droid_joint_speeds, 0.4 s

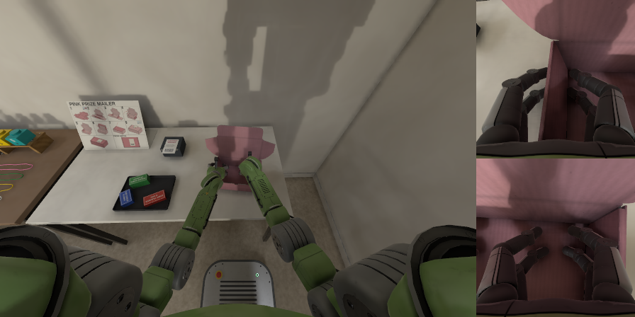R joints -20 -8 59 36 5 -69 134, 615 -62 25, 51 -4 -86, -2 -100 3, 39, tips 18 -28 146, 18 27 147, -18 19 145, -18 -19 143. L joints -14 -19 51 53 -9 -43 121, 629 115 36, 78 2 -63, -4 -100 -8, 28, tips 18 29 145, 18 -15 146, -18 -16 146, -18 27 147. Torso joints 711. Base. Head 0 52. Camera 101 0 792, 62 0 -79, 0 -100 0

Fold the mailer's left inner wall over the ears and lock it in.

[0.00, -0.01, 0.00, 0.00, 0.00, 0.00, 0.00, 0.68, 0.000, 0.000, 0.000, 0.000, 0.000, 0.000, 0.000, 0.020, 0.001, 0.000, -0.018, 0.001, 0.01, -0.05, 0.07, 0.05, 0.06, -0.07, -0.03, 0.79, 0.000, 0.000, 0.000, 0.000, 0.003, 0.001, 0.000, 0.000, 0.000, 0.000, 0.000, 0.000, 0.000, 0.000, 0.000, 0.000, 0.00, 0.00]
